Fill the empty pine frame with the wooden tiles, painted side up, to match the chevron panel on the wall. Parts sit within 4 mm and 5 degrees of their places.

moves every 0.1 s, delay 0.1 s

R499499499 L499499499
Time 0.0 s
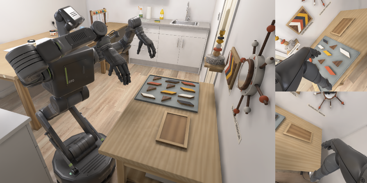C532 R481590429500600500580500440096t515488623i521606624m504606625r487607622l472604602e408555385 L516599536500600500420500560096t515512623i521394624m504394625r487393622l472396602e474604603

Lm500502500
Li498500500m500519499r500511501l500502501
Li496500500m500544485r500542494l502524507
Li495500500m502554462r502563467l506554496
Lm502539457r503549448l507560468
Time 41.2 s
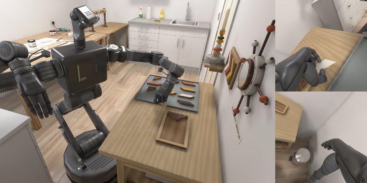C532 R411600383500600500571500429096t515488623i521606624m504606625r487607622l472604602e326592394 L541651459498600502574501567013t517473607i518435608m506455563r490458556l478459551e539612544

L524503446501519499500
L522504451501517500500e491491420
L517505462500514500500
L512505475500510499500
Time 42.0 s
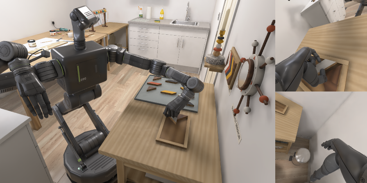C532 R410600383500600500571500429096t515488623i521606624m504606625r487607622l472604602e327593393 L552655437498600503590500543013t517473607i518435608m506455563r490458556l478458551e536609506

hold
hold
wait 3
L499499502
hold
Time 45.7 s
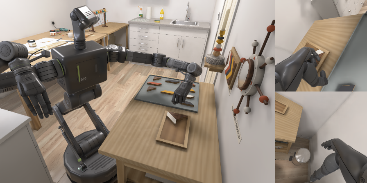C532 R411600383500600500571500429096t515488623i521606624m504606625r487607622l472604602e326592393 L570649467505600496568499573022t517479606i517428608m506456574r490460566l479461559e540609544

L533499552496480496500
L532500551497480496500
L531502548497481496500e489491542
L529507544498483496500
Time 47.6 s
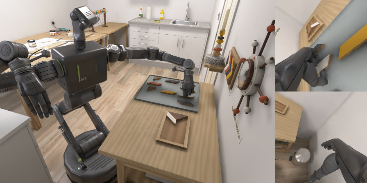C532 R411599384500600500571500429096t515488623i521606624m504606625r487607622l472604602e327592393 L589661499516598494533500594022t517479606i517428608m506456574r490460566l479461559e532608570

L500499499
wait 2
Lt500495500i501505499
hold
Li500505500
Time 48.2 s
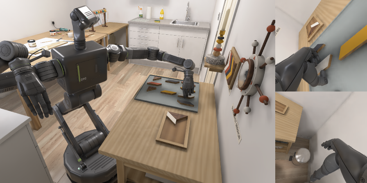C532 R411599384500600500571500429096t515488623i521606624m504606625r487607622l472604602e327592393 L589661499516598494533500594017t517475606i517432607m506456574r490460566l479461559e532608570

Lt500498500i500505500
Li500505500
Li500502500
Li500501499
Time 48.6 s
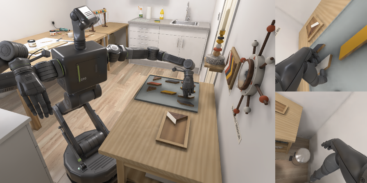C532 R411599384500600500571500429096t515488623i521606624m504606625r487607622l472604602e327592393 L589660499517598494533500594014t517474606i517435608m506456574r490460566l479461559e532608570

Lt500497499i500503498m500500497r500500497l500500497
L500497501i501504498
L500494500t500496498i501506498m500500497r500500497
L499488499m500500497r500500497l501499498
L498483497500499500500m500500497l501499498
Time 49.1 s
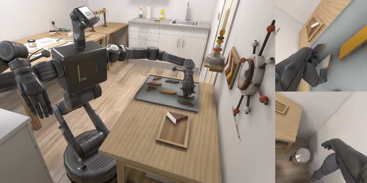C532 R411599384500600500571500429096t515488623i521606624m504606625r487607622l472604602e327592393 L589659499516598495533500594013t517473607i518435608m506456571r491460563l479460556e532608570

L496480491500497500500m500500497r500500497l500499498
L493481481500493501500
L488485467500489501500m500500497r500500497l500500498
L483491454500484500500
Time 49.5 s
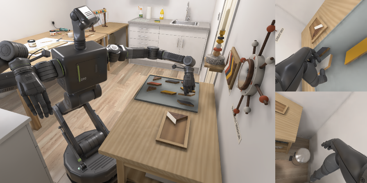C532 R411599384500600500571500429096t515488623i521606624m504606625r487607622l472604602e327592393 L587652494516599496527500596013t517473607i517434608m506456567r491460559l479459554e533607569

L479496445500481500500m500500497r499499498l500499498
L477497440500479501500e509501475
L477498439500478501500
L477499438500478501500m500499499r500498499l500500499
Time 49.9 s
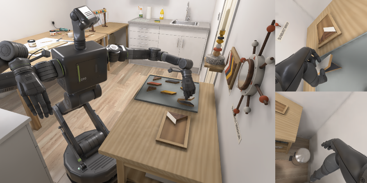C532 R411599384500600500571500429096t515488623i521606624m504606625r487607622l472604602e327592393 L580651472516599500501499600013t517473607i517434608m506456564r490459557l478458552e537607560

L478500440499479501500
L478500440499479501500
L479502443499479500500
L481504448500481500500
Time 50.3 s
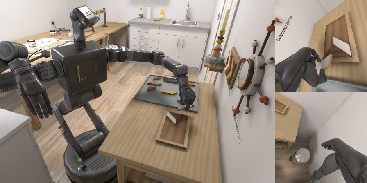C532 R411600383500600500571500429096t515488623i521606624m504606625r487607622l472604602e327592393 L572651448514599504473499596013t517473607i517434608m506455563r490458556l478458551e540610541

L485505460500485500500
L489505473499489500500e499500471
L494505486499494500500e499500485
L498503496
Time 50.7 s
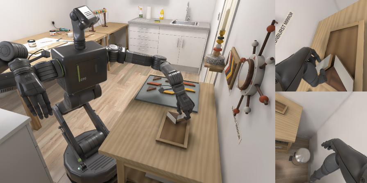C532 R411600383500600500571500429096t515488623i521606624m504606625r487607622l472604602e327592393 L567654433513599507455500589013t517473607i517434608m506455563r490458556l478458551e540611529

L500502500
hold
hold
hold
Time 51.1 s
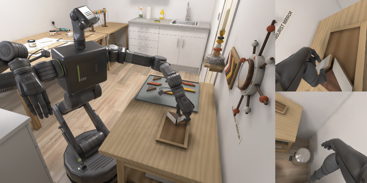C532 R411600383500600500571500429096t515488623i521606624m504606625r487607622l472604602e327592393 L567655432512599506455500589013t517473607i517434608m506455563r490458556l478458551e540611528

hold
L500499502
L500499503
hold
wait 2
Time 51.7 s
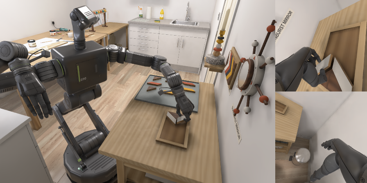C532 R411600383500600500571500429096t515488623i521606624m504606625r487607622l472604602e327592393 L567655432512599506455500589013t517473607i517434608m506455563r490458556l478458551e540611529

L500502502500500501500
L500505502
L499506502500500501500
L497504502
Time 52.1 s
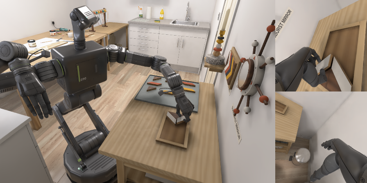C532 R411600383500600500571500429096t515488623i521606624m504606625r487607622l472604602e327592393 L567657433511599506455499589013t517473607i517434608m506455563r490458556l478458551e540612529

L496503502
L497502502
L499502502
L500502503500501500500
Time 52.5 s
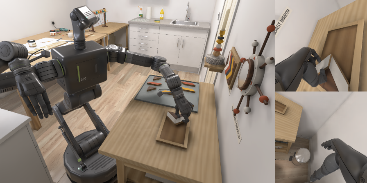C532 R411600383500600500571500429096t515488623i521606624m504606625r487607622l472604602e327592393 L566658433511599506455499589013t517473607i517434608m506455563r490458556l478458551e540613530

L501502503500502500500
L501501503
L501500502500501500500
L500499502
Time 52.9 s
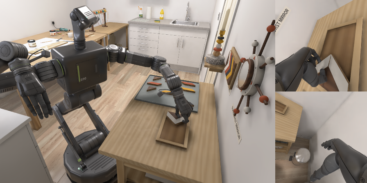C532 R411600383500600500571500429096t515488623i521606624m504606625r487607622l472604602e327592393 L567659433511599506457499590013t517473607i517434608m506455563r490458556l478458551e540613530

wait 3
L500499501t500498499i501503499
Lt500501500i500501500
Li500499500
Lt500502500i500498500
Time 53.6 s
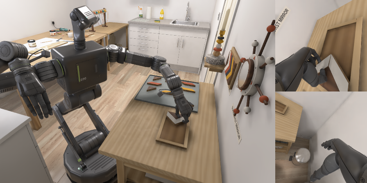C532 R411600383500600500571500429096t515488623i521606624m504606625r487607622l472604602e327592393 L567659434511599506457499590014t517473607i518434608m506455563r490458556l478458551e540613530

L499495501t499503500i499496500m500500501
L499490501t499505500i499494500m500501505r500502503l500501504
L500484502i499495499m500500506r500502506l500501503
L499481506500501501500t500502500m500500506r500501505l501502506
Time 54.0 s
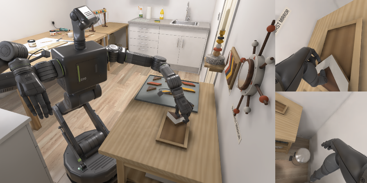C532 R411600383500600500571500429096t515488623i521606624m504606625r487607622l472604602e327592393 L566657434511599506457499590020t516478607i517429608m506456566r490459558l478459553e540612531

L497480515499503501500m500500505r500500503
L494481527499506501500m500501505r500500502l500500503
L490487543499509501500r500500502l500500502
L487493555500511502500r500500502
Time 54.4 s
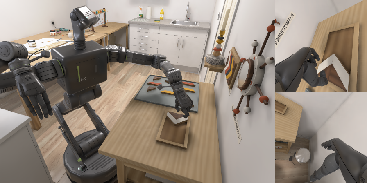C532 R411600383500600500571500429096t515488623i521606624m504606625r487607622l472604602e327592393 L565650440511599505462500592022t517479607i517427607m506456573r490460563l478460558e540609541

L486497562500512502500r500500502e492490564
L486499564499513503500r500500502
L486499564499513503500
L485500564500513503500
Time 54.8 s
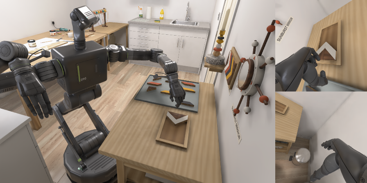C532 R411600383500600500571500429096t515488623i521606624m504606625r487607622l472604602e327593393 L558649464509600502478500597022t517479607i517427607m506457574r490460565l478461559e534605566

L485499564500513503500
L485500564500513503500
L486500563500513503500
L486500563500513502500
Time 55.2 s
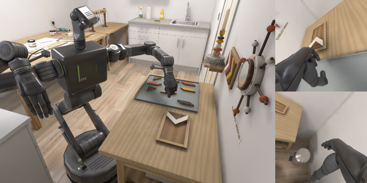C532 R411599384500600500571500429096t515488623i521606624m504606625r487607622l472604602e327593393 L551649489506600500495500600022t517479607i517427607m506457574r490460566l478461559e521597588

L486499563500513502500
L486500563501513503500e459480536
L486500564501513503500
L486500562501513503500
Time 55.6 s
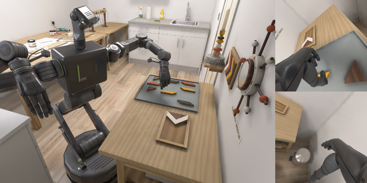C532 R410599384500600500571500429096t515488623i521606624m504606625r487607622l472604602e326592394 L544649514504600500513500599022t517479607i517427607m506457574r490460566l478461559e504589602

L487504559501513503500
L488508554501512503500
L491514543501509502500
L494517529501506501500
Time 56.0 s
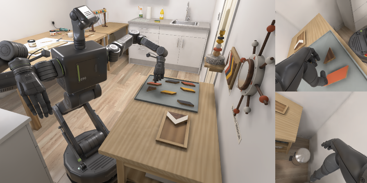C532 R410599384500600500571500429096t515488623i521606624m504606625r487607622l472604602e326592394 L538651536501600499529500596022t517479607i517427607m506457574r490460566l478461559e491585608

L498520515
L500520506
L500516500
L500511499
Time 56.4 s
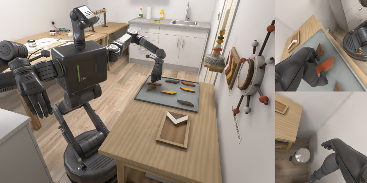C532 R410599384500600500571500429096t515488623i521606624m504606625r487607622l472604602e326592394 L536658542500600500532500595022t517479607i517427607m506457574r490460566l478461559e491585609

L500506499
hold
hold
hold
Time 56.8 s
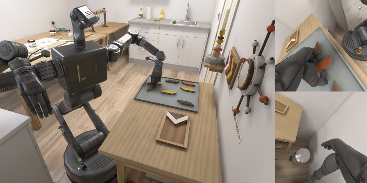C532 R410599384500600500571500429096t515488623i521606624m504606625r487607622l472604602e326592394 L536661542500600500532500595022t517479607i517427607m506457574r490460566l478461559e492586608

hold
hold
L501500498
L501500497
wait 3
L501495499
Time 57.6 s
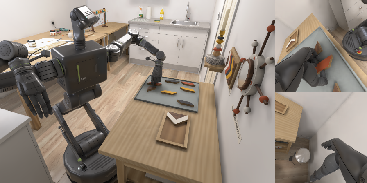C532 R410599384500600500571500429096t515488623i521606624m504606625r487607622l472604602e326592394 L537661542500600500532500595022t517479607i517427607m506457574r490460566l478461559e492586608

L501490499
L501483498
L502479495
L506478486
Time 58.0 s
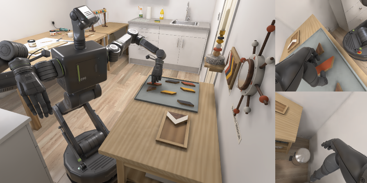C532 R410599384500600500571500429096t515488623i521606624m504606625r487607622l472604602e326592394 L537655541500600500532500595022t517479607i517427607m506457574r490460566l478461559e491585609

L510481475
L516487461
L521493450
L524497443
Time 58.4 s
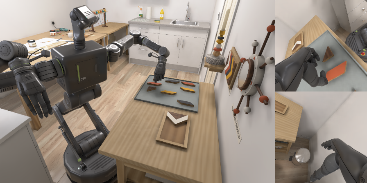C532 R410599384500600500571500429096t515488623i521606624m504606625r487607622l472604602e326592393 L543650528500600500532500595022t517479607i517427607m506457574r490460566l478461559e502588603

L525499441
L524499441
L524499441
L524499442
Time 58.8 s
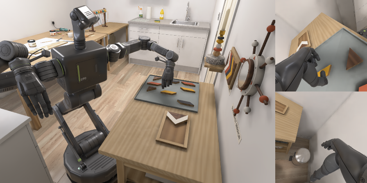C532 R411599384500600500571500429096t515488623i521606624m504606625r487607622l472604602e326592393 L554649505500600500532500595022t517479607i517427607m506457574r490460566l478461559e520597589

L524499442
L524499442499501500500e530515447
L525499441
L525499441
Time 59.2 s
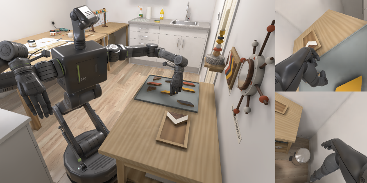C532 R411599384500600500571500429096t515488623i521606624m504606625r487607622l472604602e326592394 L564649482499600500533501594022t517479607i517427607m506457574r490460566l478461559e534604568

L524500442
L523499443
L523500444e509500435
L523502445
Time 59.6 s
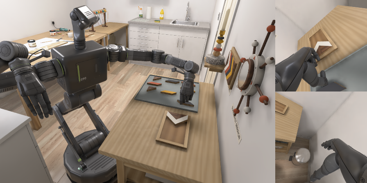C532 R411600383500600500571500429096t515488623i521606624m504606625r487607622l472604602e326592394 L575650460499600500533501594022t517479607i517427607m506457574r490460566l478461559e541606542

L522506450
L517512462
L512517475
L507519488
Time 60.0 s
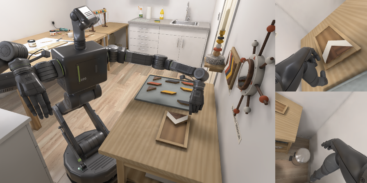C532 R411600383500600500571500429096t515488623i521606624m504606625r487607622l472604602e327592393 L582654443499600500533500594022t517479607i517427607m506457574r490460566l478461559e540607519

L503518496
L501515501
L500511502
L498505501
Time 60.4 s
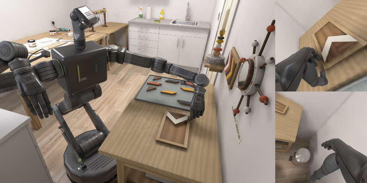C532 R411600383500600500571500429096t515488623i521606624m504606625r487607622l472604602e327593393 L583661442499600500533500594022t517479607i517427607m506457574r490460566l478461559e539610516

L496501501
L494499501
L494499501
L495499501
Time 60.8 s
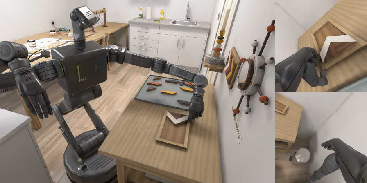C532 R411600383500600500571500429096t515488623i521606624m504606625r487607622l472604602e327593393 L581661442500600500533500594022t517479607i517427607m506457574r490460566l478461559e539610518

L496499501
L497499500
L498499500
L500498500
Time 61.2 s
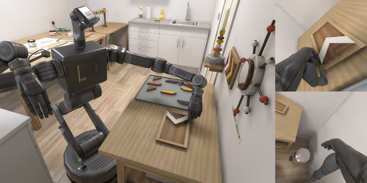C532 R411600383500600500571500429096t515488623i521606624m504606625r487607622l472604602e327592393 L580661442500600500533500594022t517479607i517427607m506457574r490460566l478461559e539611520

L501497500
L502495500
L502495500
hold
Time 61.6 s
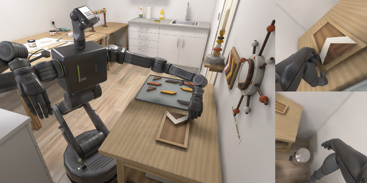C532 R411600383500600500571500429096t515488623i521606624m504606625r487607622l472604602e327592393 L581660441500600500533500594022t517479607i517427607m506457574r490460566l478461559e539610518

L501498500
hold
L500499501
hold
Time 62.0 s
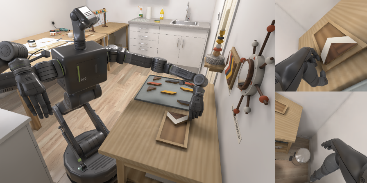C532 R411600383500600500571500429096t515488623i521606624m504606625r487607622l472604602e327593393 L581660441500600500533500594022t517479607i517427607m506457574r490460566l478461559e539610518

hold
L499496501
L498492502
L495490504
L492491506
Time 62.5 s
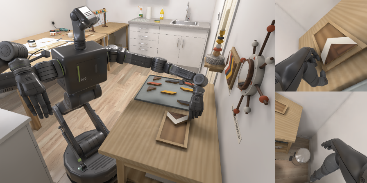C532 R411600383500600500571500429096t515488623i521606624m504606625r487607622l472604602e327593393 L581658442500600500533500594022t517479607i517427607m506457574r490460566l478461559e540609520

L490495506e503497516
L490498506
L493502505
L496504503
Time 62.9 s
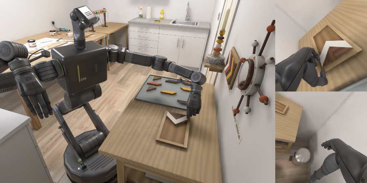C532 R411600383500600500571500429096t515488623i521606624m504606625r487607622l472604602e327592393 L577657443500600500533500594022t517479607i517427607m506457574r490460566l478461559e540609525

L497505501
L498504500
L498503500
L498502500
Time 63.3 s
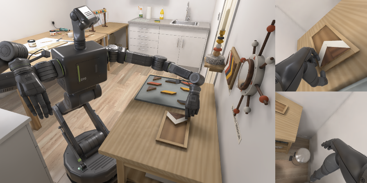C532 R411600383500600500571500429096t515488623i521606624m504606625r487607622l472604602e327592393 L576659444500600500533500594022t517479607i517427607m506457574r490460566l478461559e540610526

hold
Li500500501
L499498501
L500495501
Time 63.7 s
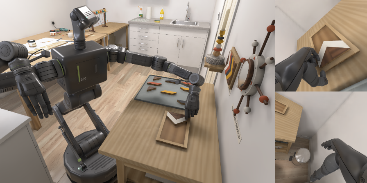C532 R411600383500600500571500429096t515488623i521606624m504606625r487607622l472604602e327592393 L576659443500600500533501594022t517479607i517428607m506457574r490460566l478461559e540610526

L500492501
L500490501
hold
hold
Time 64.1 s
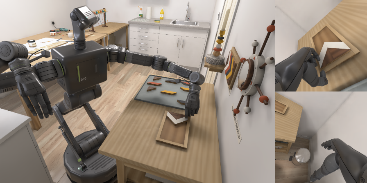C532 R411600383500600500571500429096t515488623i521606624m504606625r487607622l472604602e327592393 L576657443500600500533500594022t517479607i517428608m506457574r490460566l478461559e540609526

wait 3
L499498502
L499498503
hold
hold
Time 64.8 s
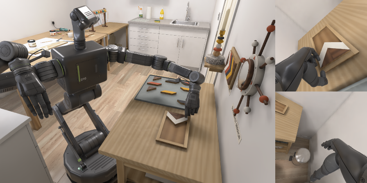C532 R411600383500600500571500429096t515488623i521606624m504606625r487607622l472604602e327592393 L576657444500600500533500594022t517479607i517428608m506457574r490460566l478461559e540609527

hold
L499495500
L499491501
L499485502
L498482506
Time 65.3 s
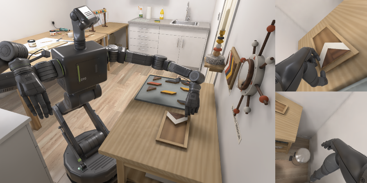C532 R411600383500600500571500429096t515488623i521606624m504606625r487607622l472604602e327592393 L576655444500600500533500594022t517479607i517428608m506457574r490460566l478461559e541608527

L494480515
L490482528
L485487544e501494552
L481493556e497495562
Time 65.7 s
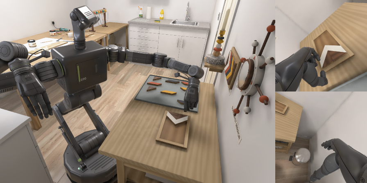C532 R411600383500600500571500429096t515488623i521606624m504606625r487607622l472604602e327592393 L573648451500600500533500594022t517479607i517428608m506457574r490460566l478461559e541606540

L478497563e491495568
L477499564e485496567
L477500565e480492565
L477500565
